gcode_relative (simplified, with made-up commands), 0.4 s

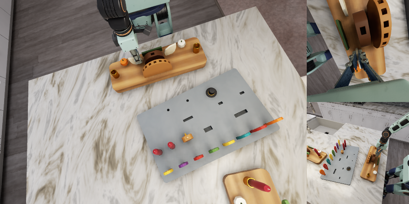R 371 -36 74, 0 0 -100, 100 8 0, 7. Camera 811 76 700, -33 -11 -94, 16 97 -17

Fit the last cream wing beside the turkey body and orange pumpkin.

G91 G1 X-0.3 Y-0.3 Z-1.3 A0.0 B0.0 C0.0 S0.0
